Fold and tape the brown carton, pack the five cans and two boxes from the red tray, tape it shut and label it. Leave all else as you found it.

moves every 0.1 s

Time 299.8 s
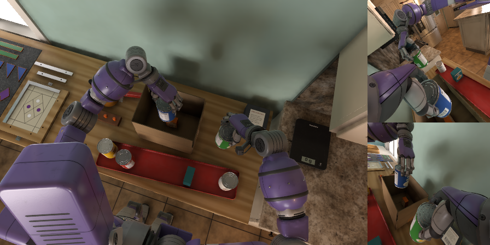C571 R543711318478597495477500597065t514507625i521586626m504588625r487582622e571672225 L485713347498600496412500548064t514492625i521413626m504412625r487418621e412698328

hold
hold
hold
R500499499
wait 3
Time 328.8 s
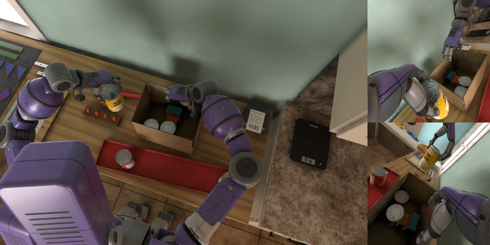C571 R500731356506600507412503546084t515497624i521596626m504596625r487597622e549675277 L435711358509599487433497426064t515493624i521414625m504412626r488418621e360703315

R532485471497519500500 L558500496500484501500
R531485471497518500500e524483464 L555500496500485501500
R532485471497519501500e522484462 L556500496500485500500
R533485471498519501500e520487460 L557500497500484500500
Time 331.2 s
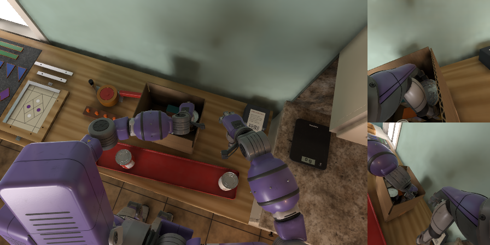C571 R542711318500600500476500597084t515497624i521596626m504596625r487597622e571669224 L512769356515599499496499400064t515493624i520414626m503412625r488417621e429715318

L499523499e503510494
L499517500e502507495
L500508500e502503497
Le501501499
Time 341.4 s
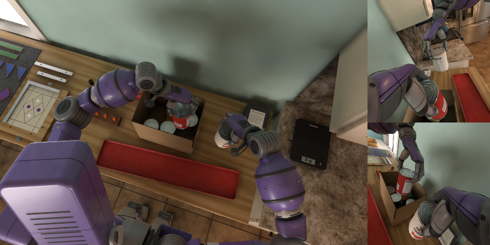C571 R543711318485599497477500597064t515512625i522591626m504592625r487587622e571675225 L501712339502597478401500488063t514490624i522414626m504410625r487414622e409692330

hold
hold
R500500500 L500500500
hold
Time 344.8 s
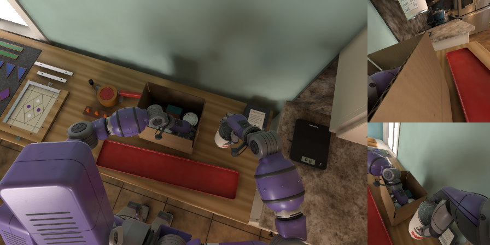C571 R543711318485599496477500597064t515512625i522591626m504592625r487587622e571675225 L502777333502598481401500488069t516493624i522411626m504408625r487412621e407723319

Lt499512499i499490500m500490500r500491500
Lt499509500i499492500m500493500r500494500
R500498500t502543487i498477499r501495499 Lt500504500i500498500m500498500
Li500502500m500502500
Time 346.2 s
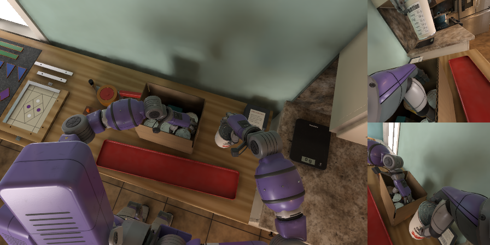C571 R543711318485599497477500597064t515512625i521591626m504592625r487587621e571675224 L501757335502598481401500488082t515502624i521405626m504405626r487404622e405716323

L496446508e498472513
R497498501 L494446508
R492498504500502500500 L490451508500499501500
R477499515499507500500 L475462510501495501500
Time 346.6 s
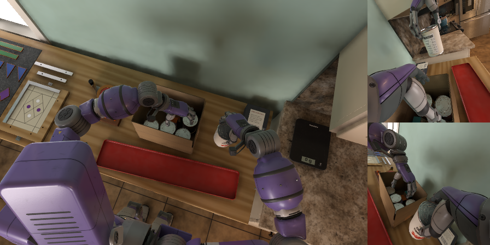C571 R541711319485599497479500598064t515512625i521591626m504592625r487587621e571674225 L498736339502598482401500487082t515502624i521405626m504405626r487404622e403705327

R462500525498512500500 L459477512502492502500
R451501531497515499500 L448485513503490502500
R449500532498516499500 L446485514503489503500
R451500531499516499500 L448486513503489503500e454487493
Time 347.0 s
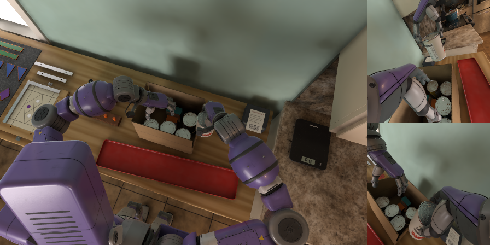C571 R521712332485599496500504600064t515512625i521591626m504592625r487587621e568670242 L477729344501599486404497472082t515502624i521405626m504405626r487404622e386701327

R454500529499515500500 L450485512503490502500
R453499530500515500500 L449485512503490502500
R451500530500516499500 L448485513503490502500
R451499530501516499500e463487550 L448485513503490502500
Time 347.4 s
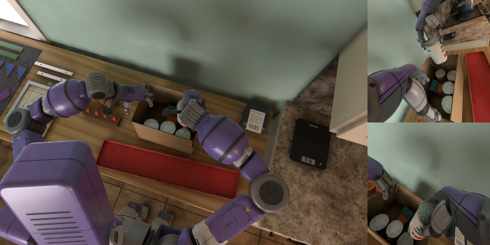C571 R501713345486599498522505597064t515512625i521591626m504592625r487587621e558665263 L455723350501600491409497458082t515502624i521405626m504405626r487404622e368696322

R452499530501516500500e458487548 L448484513503489502500
R454499529501515500500e455490544 L449484512503489501500
R453500529501515499500e450494542 L448484512503490501500
R453498529502515499500e446495537 L449484512504490501500
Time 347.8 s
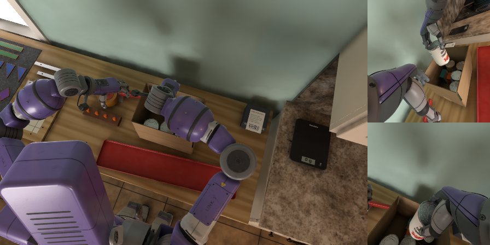C571 R482713357486599502543504590064t515512625i521591626m504592625r487587621e539661283 L433716355500600496417498444082t515502624i521405626m504405626r487404622e352691313

R454500529503515499500e444498532 L450484512504490501500
R465513522503512499500e456506524 L462489509503493500500
R477527515502507500500e470514517 L475492506502495500500
R490540508501503500500e486521511 L490497503
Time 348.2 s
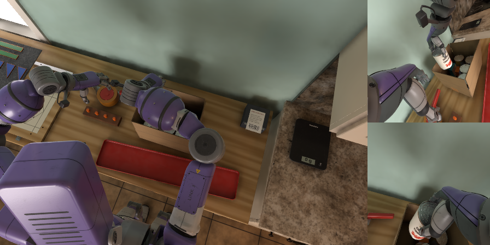C571 R468721366488599507556501583064t515512625i521591626m504592625r487587621e520664294 L419711359500600500423500436082t515502624i521405626m504405626r487404622e343687304

R497545504e493524507 L498498501
R499550502e496527506
R498548503e494526505
R496546505e491526506
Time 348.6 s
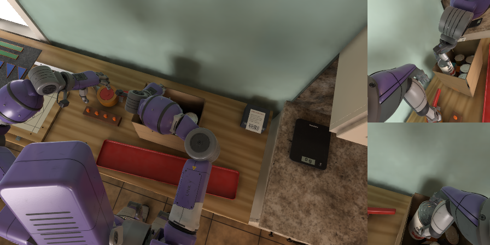C571 R467742367488599507556501583064t515512625i521591626m504592625r487587621e517675296 L419711359500600500423500436082t515502624i521405626m504405626r487404622e342687303

R496539506e489524505
R497539504e490524503
R499539502e491524502
R500541500e492525501
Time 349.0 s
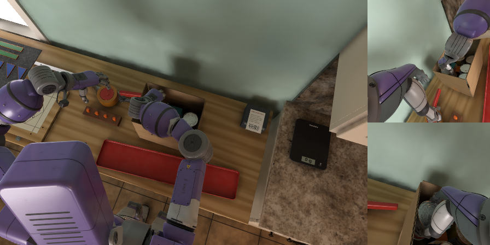C571 R466759369488599507556501583064t515512625i521591626m504592625r487587621e513685298 L419711359500600500423500436082t515502624i521405626m504405626r487404622e342687303

R500541499e492525500
R500535499e492522499
R500530499e493524498
R500523500e496523497
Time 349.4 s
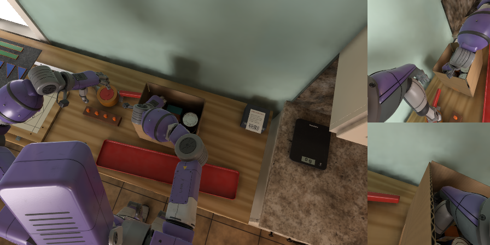C571 R466774369488599507556501583064t515512625i521591626m504592625r487587621e509695297 L419711359500600500423500436082t515502624i521405626m504405626r487404622e342687303

R500518500
R500509500
hold
hold
hold
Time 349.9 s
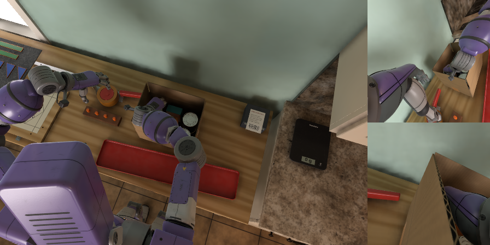C571 R466777369488599507556501583064t515512625i521591626m504592625r487587621e508700297 L419711359500600500423500436082t515502624i521405626m504405626r487404622e342687303

R500501499t500523496i499488500m500490499r501498500
Rt500499500i500499500m500499500r500499500
Ri500501500m500501500r500501500
Rt500499500i500502500m500502500r500502500
Rt500499500i500502500m500502500r500503500
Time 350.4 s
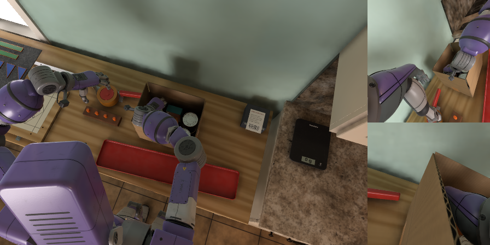C571 R466777369488599507556501583070t516509624i521593626m504595625r487588621e509700297 L419711359500600500423500436082t515502624i521405626m504405626r487404622e343687303

R500501500t500498499i500502500m500502500r500503500
Rt500491499i500509499m500508500r500508500
Rt500487499i500511498m500508500
Rt500490500i500507499m500505500r500504500
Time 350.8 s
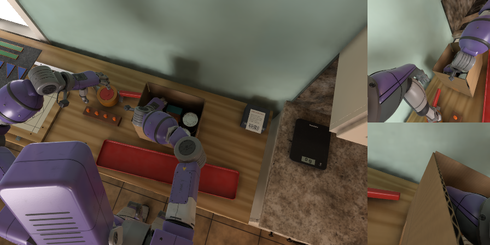C571 R466778369488599507556501583089t515499624i521603625m504602625r487596621e508700297 L419711359500600500423500436082t515502624i521405626m504405626r487404622e342687303

Rt500496500i500501500m500499500
Ri500498501m500497500
Rt500501501i500496501m500496500
Ri500496501m500496500
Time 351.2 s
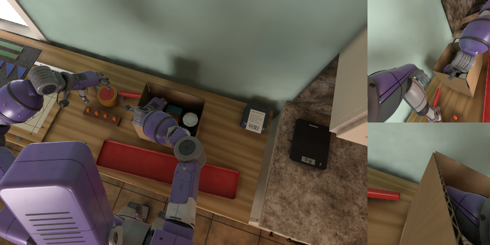C571 R466778369488599507556501583088t515497624i521601626m504599625r487596621e508700297 L419711359500600500423500436082t515502624i521405626m504405626r487404622e342687303

Ri500496500m500496500
Ri500496500
Ri500496500
R500499500
R500498500
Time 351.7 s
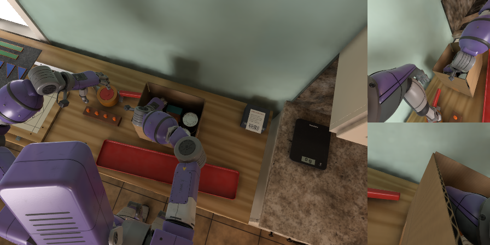C571 R466777369488599507556501583083t515498625i521595626m504596625r487596621e508700297 L419711359500600500423500436082t515502624i521405626m504405626r487404622e342687303

hold
hold
hold
R500484500
R500466499
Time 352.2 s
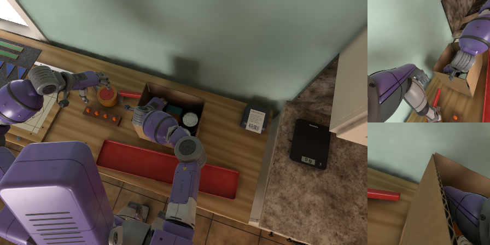C571 R466775369488599507556501583083t515498625i521595626m504596625r487596621e509699297 L419711359500600500423500436082t515502624i521405626m504405626r487404622e342687303

R502453498
R503453496e514470501
R504449496e514467500
R503448495e513468498
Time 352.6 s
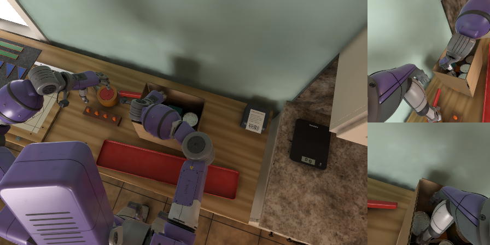C571 R467755368488599508556501583083t515498625i521595626m504596625r487596621e515687297 L419711359500600500423500436082t515502624i521405626m504405626r487404622e342687303

R504448495e512469497
R506450495499498500500e512471495 L502501500500501501500
R513465495495489499500 L510504498499507502500
R520482496492478498500 L518507496499513503500
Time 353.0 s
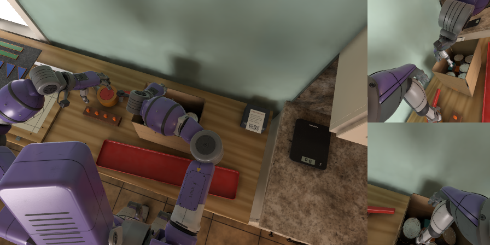C571 R470736365488599505551502586083t515498625i521595626m504596625r487596621e522675295 L420712359499600500421499439082t515502624i521405626m504405626r487404622e344687305

R525494496490472497500 L524510495499517504500
R527496496491470497500 L525510495499518504500
R527496496493469498500 L524509495499518503500
R527497495494468499500e524501486 L524510495499518502500
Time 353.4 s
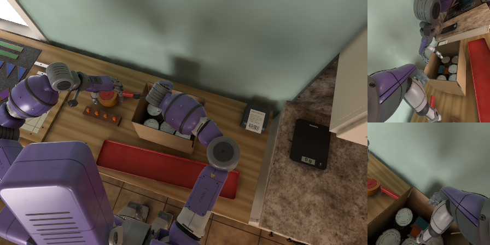C571 R481733363494599488512513599083t515498625i521595626m504596625r487596621e533675289 L430716357493600499408494461082t515502624i521405626m504405626r487404622e352690312

R526496494496469499500 L524510495499518501500
R527495495497469499500 L525510495499518501500
R527495494498468500500 L524509495499518501500
R528495494500467500500 L524509495499518500500
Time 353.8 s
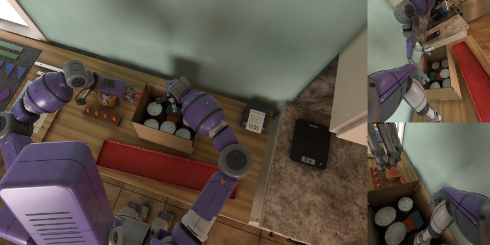C571 R492731360501598482468517593083t515498625i521595626m504596625r487596621e541677284 L440720354491600500401491486082t515502624i521405626m504405626r487404622e361693318

R528495494502467501500 L524509495499518499500
R528495495503469502500 L523509495500518499500e521503511
R528494495504469502500 L523509495500518499500
R529493494505468503500 L524508495500518498500
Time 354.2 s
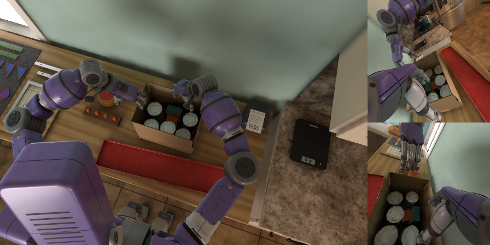C571 R502729359505599487434513574083t515498625i521595626m504596625r487596621e546682280 L449723353492600501401492510082t515502624i521405626m504405626r487404622e370695323

R528493494506468504500 L524509495499518497500
R527494494507471504500e502504497 L522508496499517497500
R517496496505482502500 L513505497500510498500
hold
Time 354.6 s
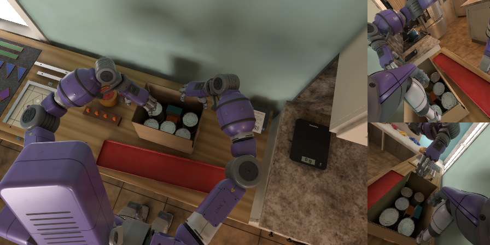C571 R514726356503600499408503539083t515498625i521595626m504596625r487596621e547684279 L459727351497600501406496535082t515502624i521405626m504405626r487404622e379698325

hold
hold
R500500501500500500500
hold
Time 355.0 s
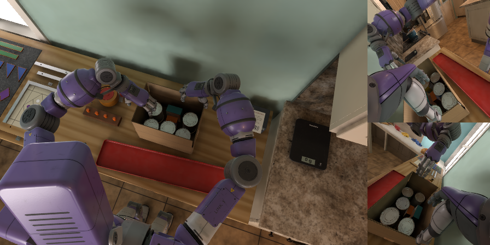C571 R514726356503600499408503538083t515498625i521595626m504596625r487596621e547684279 L459727351497600502406496535082t515502624i521405626m504405626r487404622e378698325

hold
L500499500
hold
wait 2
Lt500501500i500498499
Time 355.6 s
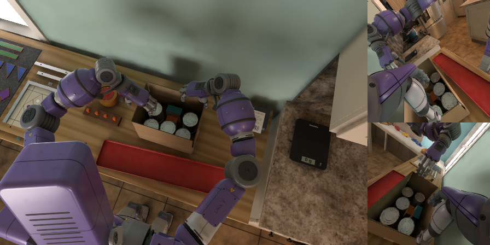C571 R514726357503600499408503538083t515498625i521595626m504596625r487596621e547684279 L459727351497600502406496535082t515502624i521405626m504405626r487404622e378698325

Lt500509499i500489496m500494498r500498499
Lt499521494i500477490m500483494r500488496
Lt499528487i500474487m500476490r500476491
Lt502525484i500477486m500476488r500473487
